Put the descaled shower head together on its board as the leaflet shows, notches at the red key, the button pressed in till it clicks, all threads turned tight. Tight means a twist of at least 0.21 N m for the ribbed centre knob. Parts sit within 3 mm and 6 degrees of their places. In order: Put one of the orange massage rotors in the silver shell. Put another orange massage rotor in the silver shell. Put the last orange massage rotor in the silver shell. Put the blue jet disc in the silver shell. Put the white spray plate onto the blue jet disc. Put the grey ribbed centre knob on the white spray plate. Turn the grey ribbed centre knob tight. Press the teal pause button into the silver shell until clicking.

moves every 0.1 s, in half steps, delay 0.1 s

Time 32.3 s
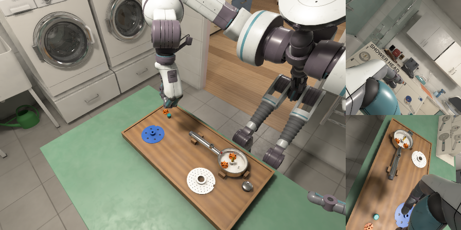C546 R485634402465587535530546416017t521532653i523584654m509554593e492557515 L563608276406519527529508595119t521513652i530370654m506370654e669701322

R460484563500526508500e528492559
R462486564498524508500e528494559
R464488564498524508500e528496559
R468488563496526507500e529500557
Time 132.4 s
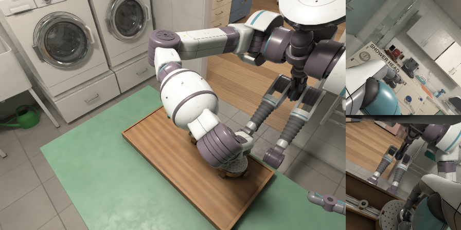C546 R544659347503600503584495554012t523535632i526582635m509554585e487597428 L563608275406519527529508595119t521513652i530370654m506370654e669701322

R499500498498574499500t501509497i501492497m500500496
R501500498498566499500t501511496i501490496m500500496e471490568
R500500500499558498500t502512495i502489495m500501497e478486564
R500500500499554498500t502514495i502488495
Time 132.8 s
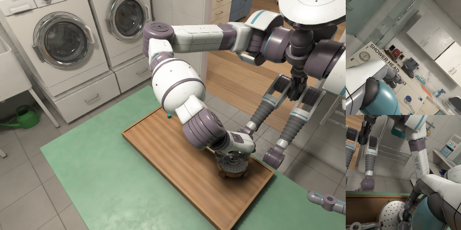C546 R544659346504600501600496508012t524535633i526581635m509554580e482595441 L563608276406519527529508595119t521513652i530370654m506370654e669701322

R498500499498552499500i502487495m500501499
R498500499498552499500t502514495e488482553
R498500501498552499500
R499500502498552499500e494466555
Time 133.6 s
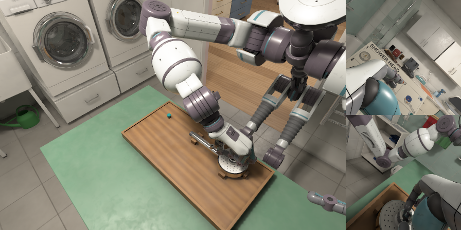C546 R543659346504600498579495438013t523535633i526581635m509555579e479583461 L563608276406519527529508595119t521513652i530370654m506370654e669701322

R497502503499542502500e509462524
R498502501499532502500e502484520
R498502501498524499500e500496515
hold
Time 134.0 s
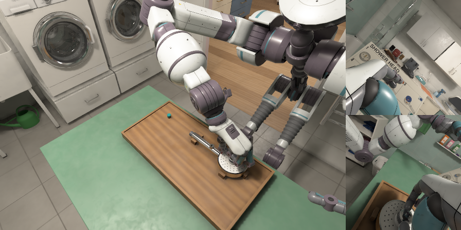C546 R543659346503600496560495420012t523536633i526581635m509555579e481575466 L563608276406519527529508595119t521513652i530370654m506370654e669701322

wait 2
Rt503511496i502490496
Rt501504499i501496499
Rt500499500i499500500
Ri499500500
R498502499500498500500t500499500i500501500
Rt500499500
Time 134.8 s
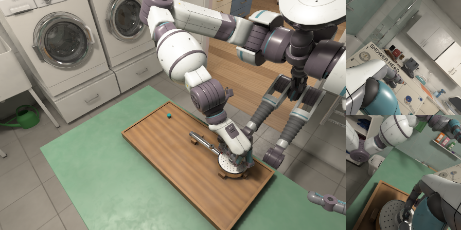C546 R543659346503600496557495418014t523535633i526583635m509555579e480574467 L563608276406519527529508595119t521513652i530370654m506370654e669701322

Rt500498500i500501499
R500500500t500498500
hold
hold
R502500499500484500500
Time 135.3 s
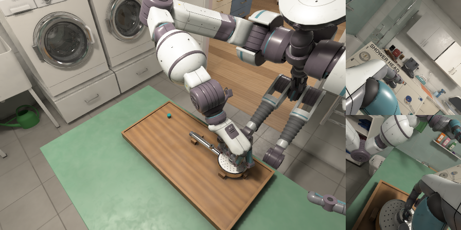C546 R543659346503600496558495418018t523532633i526585634m509555579e480575467 L563608276406519527529508595119t521513652i530370654m506370654e669701322

R506500495501466502500
R504500495502448501500i500500501m500500501
R503500497500438500500m500499503e488574459
R501500498501444498500m500499503
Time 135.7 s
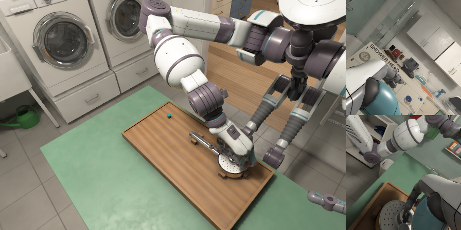C546 R544659346503600497573496432018t523532633i525585635m509555579e478584464 L563608276406519527529508595119t521513652i530370654m506370654e669701322

R503500497501458498500
R503498497501476498500
Rt500501500
R500500500
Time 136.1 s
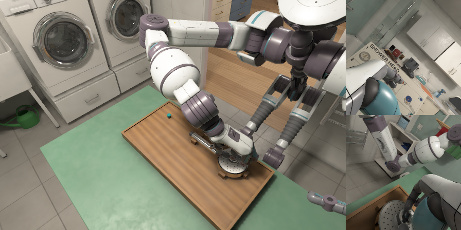C546 R544659345505600497590495458018t523532633i525585635m509554582e477594458 L563608275406519527529508595119t521513652i530370654m506370654e669701322

hold
hold
hold
R500500500501500502500t501500500i500496500m500500511
Ri500495500
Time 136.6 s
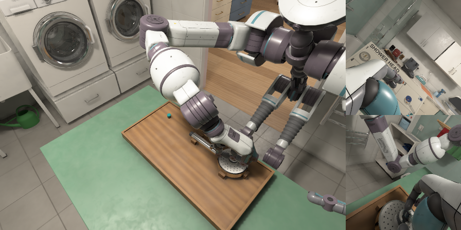C546 R544659345505600498591495458017t523532633i525585635m509554582e477594458 L563608276406519527529508595119t521513652i530370654m506370654e669701322

Ri501495500
R500502500500502500500t501503500i501498499
Rt501509498i501493497m500500497
R499500502500502500500t502514495i502488494m500499496
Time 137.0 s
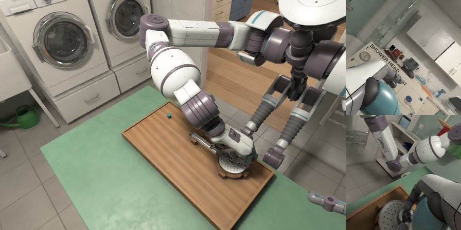C546 R544659345504600498590496457015t524532633i526581635m509554593e477594457 L563608275406519527529508595119t521513652i530370654m506370654e669701322

R500500500t501515495i502487494m500500496
R500500500500502500500t502515495i503486494m500500496
R500500500500506500500t502511497i502489496m500500496
R500500500500514500500t501511496m500500496e501484511
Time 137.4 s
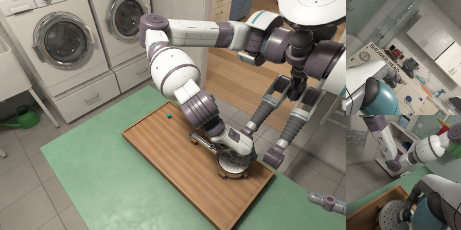C546 R544659346504600498590496456012t524535633i527581635m509554587e477594458 L563608276406519527529508595119t521513652i530370654m506370654e669701322

R500500500500524500500m500500496
R500500500500532500500t502512496m500500496
R499500502500536500500t503513495i502487494m500500496e503460530
R499500502498536499500t504515495i502486494m500501497
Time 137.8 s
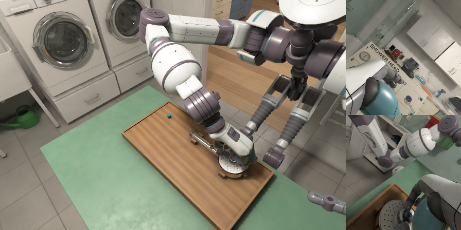C546 R544659346503600498581496441012t522535633i527580635m509554581e477590461 L563608276406519527529508595119t521513652i530370654m506370654e669701322

R499500502498538499500
R499502502500536500500m500501499
R498502501499530502500
R498502501499524502500
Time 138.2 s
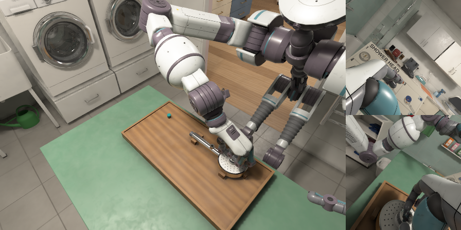C546 R544659346503600497563496423013t522535633i527581635m509555579e479581465 L563608276406519527529508595119t521513652i530370654m506370654e669701322

R500502500500514500500
R498502499500506500500
hold
hold
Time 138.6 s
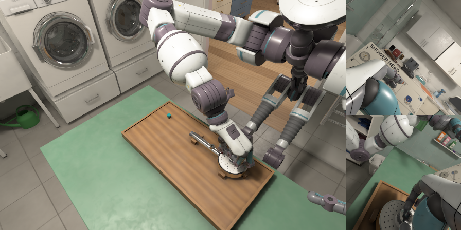C546 R543659346503600497557496418013t521535633i527581635m509556579e480576466 L563608276406519527529508595119t521513652i530370654m506370654e669701322

R500500500500500500500
hold
hold
hold
Rt505513495i501488495
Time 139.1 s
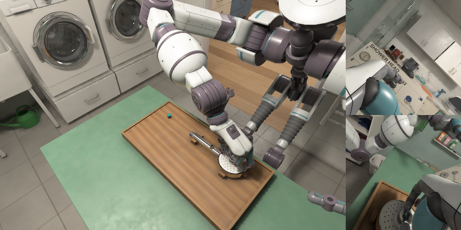C546 R544659346502600497557496418013t521535633i527581635m509556579e480576466 L563608276406519527529508595119t521513652i530370654m506370654e669701322

R498502499t502505498i500495498
Rt500499500i501500500
R498502499500500500500i501500500
Rt500499500i500501500
Rt500499500
R500502500500500500500t500497500i499502500
R500500500
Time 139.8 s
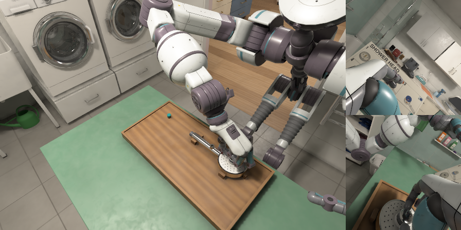C546 R543659346502600497558496418016t521533633i526583635m509556579e480576466 L563608276406519527529508595119t521513652i530370654m506370654e669701322

hold
Rt501500500
R500500500500498500500t502501500i500501500m500499506
R501500498498484499500m500498509
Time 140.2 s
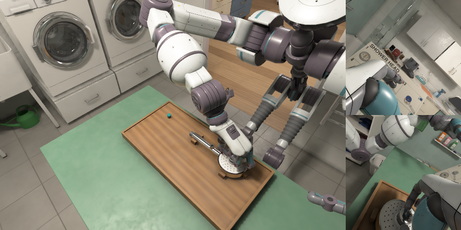C546 R543659346502600497558496418019t521531633i526584635m509555579e480576466 L563608276406519527529508595119t521513652i530370654m506370654e669701322

R501500496499466498500t502500500m500498509
R501500496499448498500m500500507e483574474
R501500496501436498500
R503500497501442498500
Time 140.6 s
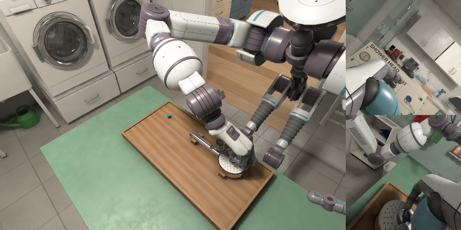C546 R544659345504600496578495437018t524531633i526585636m509554590e477586464 L562608276406519527529508595119t521513652i530370654m506370654e669701322

R502500499501456498500e498540464
R502500501500476500500m500500501 Le499500502
R500498500502490501500
R502502501502498501500
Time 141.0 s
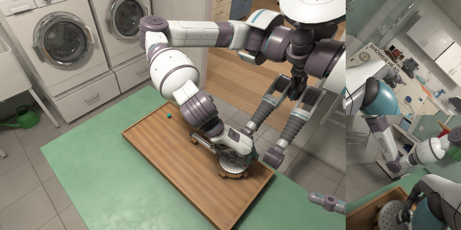C546 R544659345505600497591494460018t524531633i526585636m509554592e476595457 L563608276406519527529508595119t521513652i530370654m506370654e669700323

hold
Ri500498499m500500501
R500500500i500495500
R501500498502502501500i500495500
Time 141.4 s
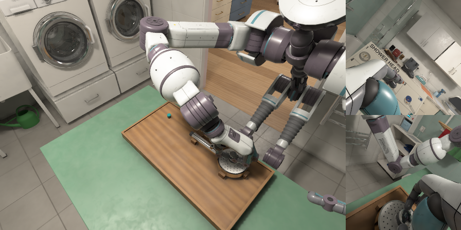C546 R544659345505600498592495460018t524531633i526584635m509554593e476596457 L563608276406519527529508595119t521513652i530370654m506370654e669701322

Ri500495500
R501500498499502502500t500503500i500498499
Rt501509498i501494497m500500497e501490502
R500500500500502500500t501515495i502489494m500499496
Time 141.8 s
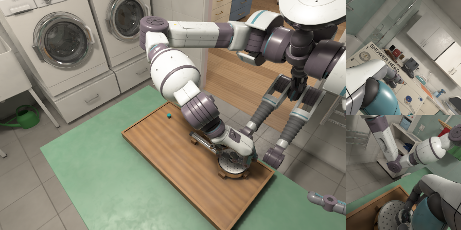C546 R544659345504600498591496459015t524532633i526580635m509554593e477595457 L563608276406519527529508595119t521513652i530370654m506370654e669701322

R500500500t501511496i502491496m500499496
R500500500500502500500t501505498i501495498m500500496
R500500500500508500500m500500496
R500500500500514500500m500500496
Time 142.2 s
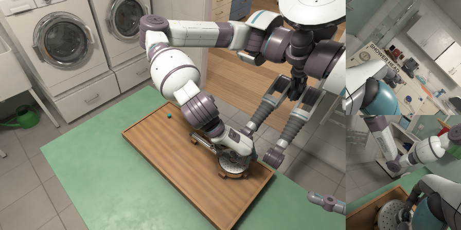C546 R544659345504600498590495457013t524534633i526580635m509554587e477594457 L563608276406519527529508595119t521513652i530370654m506370654e669701322

R500500500500524500500t500506497i501493497m500500496
R500500500500532500500t501508497i501492497m500500496e500472527
R500500500500538500500t501509496i501490496m500500496
R500500500500538500500t503510496i502489496m500501497e506452527
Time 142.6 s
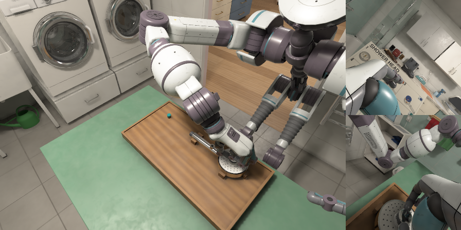C546 R544659345504600498581496442012t523534633i526580635m509553582e477591461 L563608276406519527529508595119t521513652i530370654m506370654e669701322

R500500500498538499500t503512495i502488495
R500500500498538501500i502487495m500502499
R499502502499534502500t505513495m500502499
R500502500500526500500m500501499
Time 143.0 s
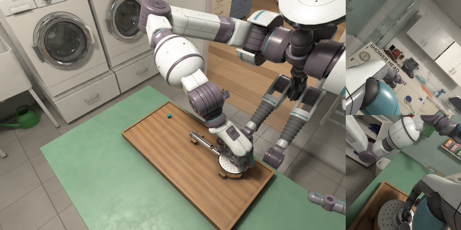C546 R543659345503600496563495423012t521535633i527580634m509555579e478582465 L563608276406519527529508595119t521513652i530370654m506370654e669701322

R502502501500514500500
hold
R502502501
hold
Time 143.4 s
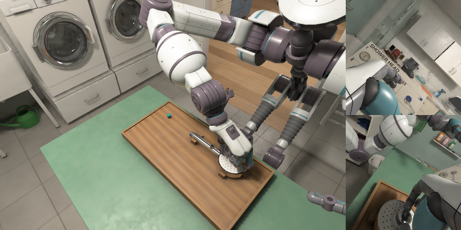C546 R543659345503600496557495418013t520535633i527580635m509556579e480577466 L563608276406519527529508595119t521513652i530370654m506370654e669701322

R500500500500500500500
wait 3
Rt506511497i501490496
R502502501t503505498i501495498
Rt500499500i501500500
Ri500501500
Rt501499500
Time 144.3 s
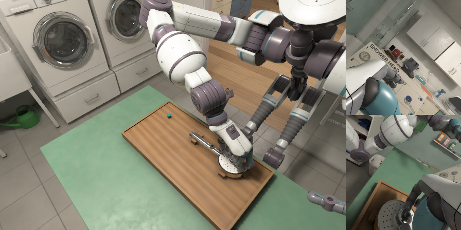C546 R543659345503600496557495418013t520534633i527581635m509556579e480577466 L563608276406519527529508595119t521513652i530370654m506370654e669701322

R500502500499500502500t501499500i499500500
Rt501497500i500502500
Rt501497500
Rt501497500i500502500
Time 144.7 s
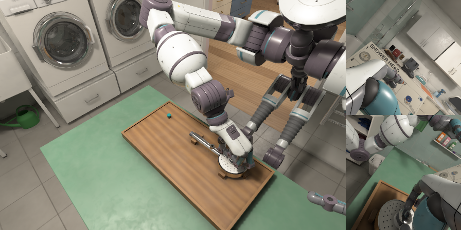C546 R543659345502600496557495418016t520532633i526582635m509556579e480577466 L563608276406519527529508595119t521513652i530370654m506370654e669701322

Rt501500500i499502500m500499504
R500496500t502501500m500500507
R500472500t502501500m500500507
R496450505499504498500t503501500i500499500m500499510
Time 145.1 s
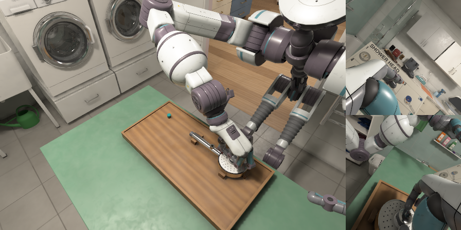C546 R543659345502600496557495418019t521531633i526585635m509555583e480577466 L563608276406519527529508595119t521513652i530370654m506370654e669701322

R476450530497518489500t502501500
R451466556496534478500t501504499i500496499m500500503e478536613
R432488578494544471500t500501500i500499500m500500502e474568647
R428508585493550469500e484578656
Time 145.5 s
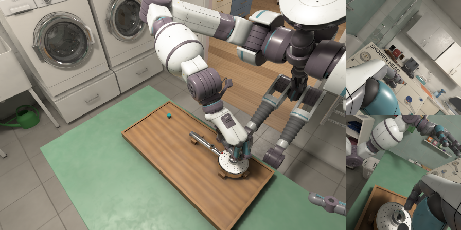C546 R539650350509599494546490412016t524532633i526583635m509554592e478578479 L563608275406519527529508595119t521513652i530370654m506370654e669701322

R428518587493552469500i500502501e500564663
R432516584493552469500e512570658
R432514586493550469500e524580654
R429516587493550469500e537572652
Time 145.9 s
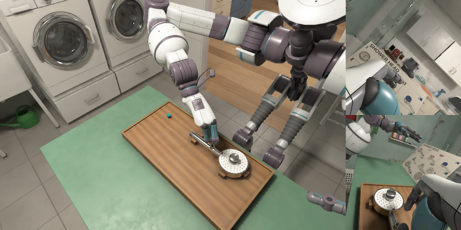C546 R525652368527595482508479403016t524532633i526584635m509554593e477593512 L563608276406519527529508595119t521513652i530370654m506370654e669701322

R429520587493552469500e550562645
R432518586493552469500e559560635
R434518586493552469500e570558628
R432518586493552469500
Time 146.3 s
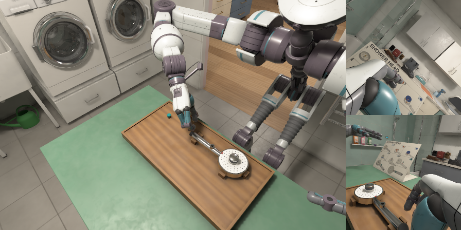C546 R511655385538585464468476408016t524532633i526584635m509554593e487607542 L563608276406519527529508595119t521513652i530370654m506370654e669701322

R434516585493550469500
R432518586495550469500
R434518586495550469500
R437516583494550471500e585546578
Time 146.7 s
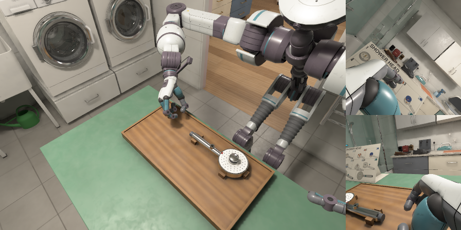C546 R497658403540574445432483428016t524532633i526584635m509554593e503618566 L563608276406519527529508595119t521513652i530370654m506370654e669701322

R448514568495542475500
R462510549495532482500
R479508527499518489500
hold
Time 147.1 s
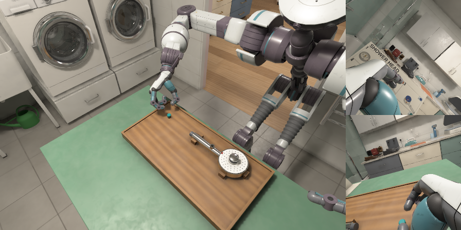C546 R486661417534564431412495453016t524532633i526584635m509554593e518626579 L563608276406519527529508595119t521513652i530370654m506370654e669701322

R498500499
hold
R501500496
R505506485
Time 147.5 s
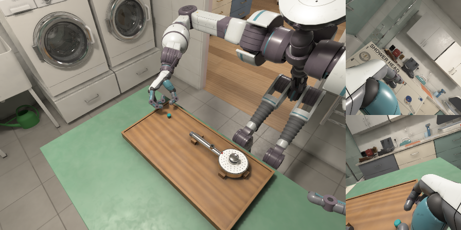C546 R485661418533564430411497455016t524532633i526584635m509554593e519626579 L563608275406519527529508595119t521513652i530370654m506370654e669701322

R507512471
R510520461
R510526459
R509528471501500502500
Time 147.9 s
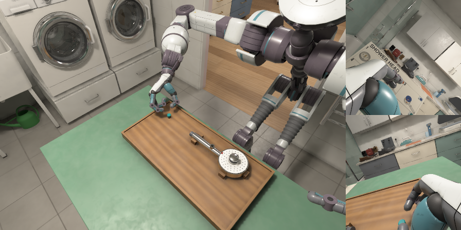C546 R486663413533564430411497455016t524532633i526584635m509554593e514624575 L563608276406519527529508596119t521513652i530370654m506370654e669701322

R504526487
R501520496500500500500
R500516500
R500510500
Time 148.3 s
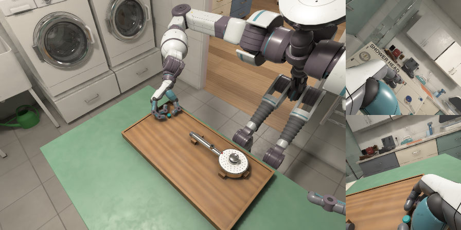C546 R487669409533564431411496455016t524532633i526584635m509554593e510622572 L563608276406519527529508595119t521513652i530370654m506370654e669701322

hold
hold
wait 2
R500502500
R500506500
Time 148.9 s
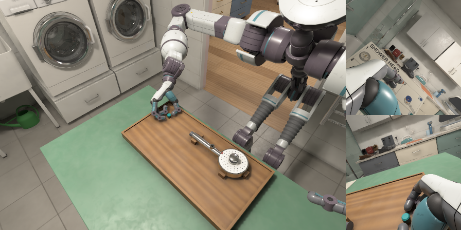C546 R487670409533564431411497455016t524532633i526584635m509554593e509622571 L563608276406519527529508595119t521513652i530370654m506370654e669701322

R500506500
R500500500m499500500
hold
hold
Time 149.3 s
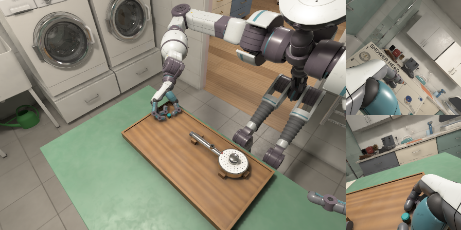C546 R487670409533565431411497455016t524533633i526584635m508554593e509622571 L563608276406519527529508595119t521513652i530370654m506370654e669701322

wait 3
R500498500
R501496498t500501501i500498500
Rt500505500i500495500
Ri500495500
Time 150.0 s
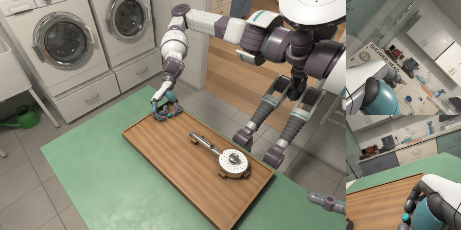C546 R487670409533564431411497455016t524533633i526584635m508554593e509622571 L563608276406519527529508595119t521513652i530370654m506370654e669701322

Ri501495500
Ri501495500
Rt500501500i501495500
Rt500502500i500495500
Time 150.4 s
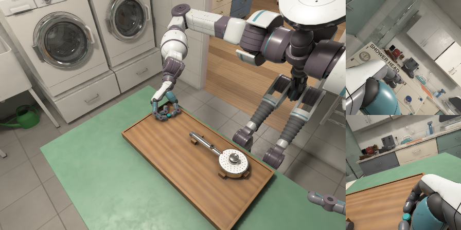C546 R488670409533564431411497455008t524537633i527577636m508554593e509622571 L563608276406519527529508595119t521513652i530370654m506370654e669701322

Rt500498500i500495500
Ri500498500
Rt500502499i500499499m501500499
Rt500506498i500498498m501500497
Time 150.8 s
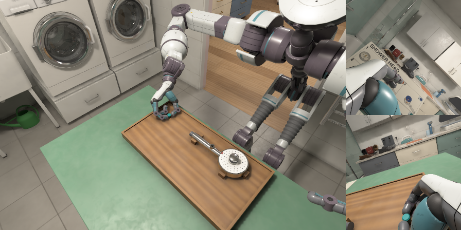C546 R488670409533564431411497455007t524536633i527572636m508554593e509622571 L563608276406519527529508595119t521513652i530370654m506370654e669701322

Rt501507498i501496497m500499496
Rm500500496
Rt501506499i501495498m500500496
Rm500500496
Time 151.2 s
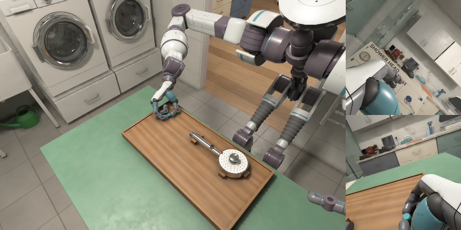C546 R488670409533564431411497455004t524539633i527572635m509554589e509622571 L563608276406519527529508595119t521513652i530370654m506370654e669701322

Rm500500496
Rt500505498m500500496
R500496500
R500480500m500500496
